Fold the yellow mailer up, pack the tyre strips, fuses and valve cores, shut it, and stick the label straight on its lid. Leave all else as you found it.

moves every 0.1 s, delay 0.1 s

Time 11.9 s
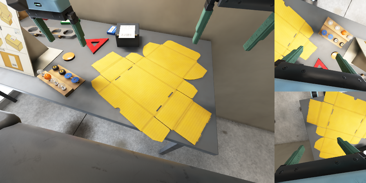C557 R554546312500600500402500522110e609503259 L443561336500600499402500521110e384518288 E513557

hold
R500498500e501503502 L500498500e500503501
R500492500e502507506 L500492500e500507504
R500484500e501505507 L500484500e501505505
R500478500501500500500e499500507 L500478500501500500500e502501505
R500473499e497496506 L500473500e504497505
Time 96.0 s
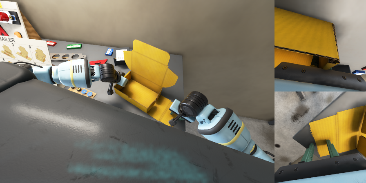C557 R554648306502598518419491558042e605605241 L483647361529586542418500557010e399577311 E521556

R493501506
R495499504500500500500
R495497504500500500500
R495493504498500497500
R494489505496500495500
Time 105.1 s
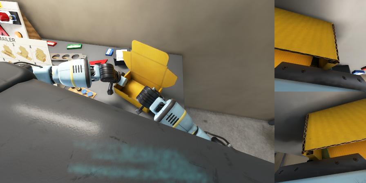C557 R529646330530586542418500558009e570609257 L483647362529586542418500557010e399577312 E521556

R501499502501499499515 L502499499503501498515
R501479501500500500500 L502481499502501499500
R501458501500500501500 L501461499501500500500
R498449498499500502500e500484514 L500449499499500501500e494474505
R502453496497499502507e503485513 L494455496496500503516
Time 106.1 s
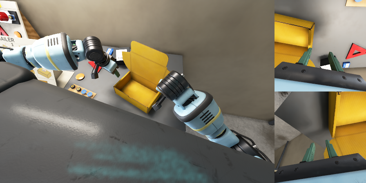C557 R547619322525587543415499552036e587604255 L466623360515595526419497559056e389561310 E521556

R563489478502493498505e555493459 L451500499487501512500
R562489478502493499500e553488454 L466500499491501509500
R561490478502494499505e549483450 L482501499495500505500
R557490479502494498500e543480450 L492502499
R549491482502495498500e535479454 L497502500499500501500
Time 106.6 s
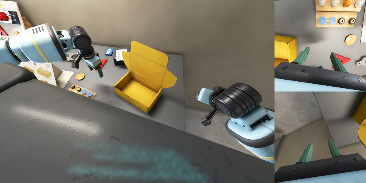C557 R581612311521584550408499540050e617599232 L444622359498600506421495561071e385557307 E521556

R533495488501497499500 L499503500
R518497494501498500500
R508500498
hold
hold
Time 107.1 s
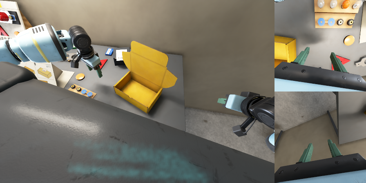C557 R598608305519582554406500534050e628592217 L443622359497600506421495561071e385557307 E521556

hold
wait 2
R500503499 L500502499
hold
L500501499
hold
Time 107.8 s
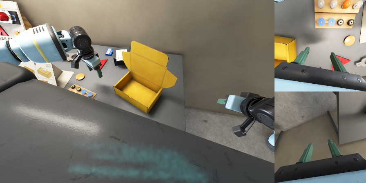C557 R598609305520582554406500534050e628592217 L443622359497600506421495561071e385557307 E521556

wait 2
Le500496501
Le500490502
Le501487503
Le501487503
Le501488503
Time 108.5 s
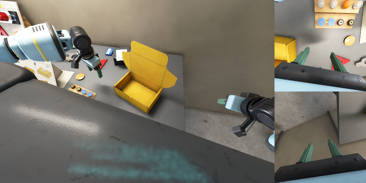C557 R598609305520582554406500534050e628592217 L443622359497600506421494561071e385553308 E521556

Le502488503
L501500500e502487503
L501500500e503487503
L500502499e503488503
Le502486502
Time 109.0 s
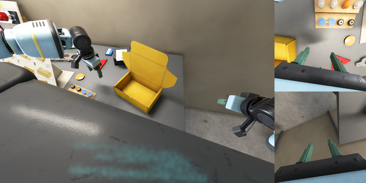C557 R598609305520582554406500534050e628592216 L443622358497600506421494561071e386546309 E521556

Le503488503
hold
hold
hold
hold
B500502499
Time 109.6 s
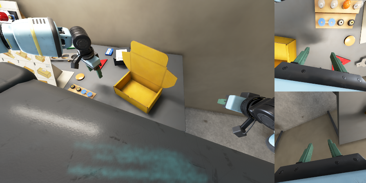C557 R597609305520582554406500534050e628592217 L443622358497600506421494561071e387542310 E521556

B499504497
R499500500 B498508495
B498511492
B498514490
B497517488
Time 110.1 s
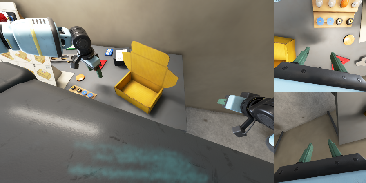C557 R597609305520582554406500534050e628592217 L443622358497600506421494561071e387542310 E521556

B496520487
B496523485
B496525483
B495527481
B495529480
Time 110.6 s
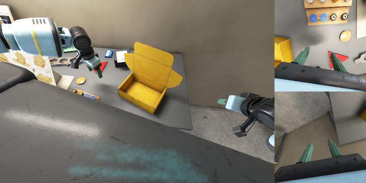C557 R597609305520582554406500534050e629592217 L443622358497600506421494561071e388542309 E521556

B494532479
B494534477
B494535476
B494536475
B494538474
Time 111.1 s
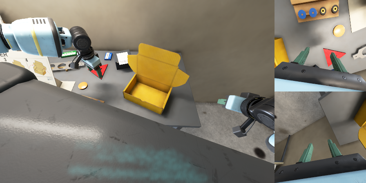C557 R597609305520582554406500534050e630592217 L443622358497600506421494561071e388542309 E521556

B494539474
B493539474
B493539473
B494539473
B494539473
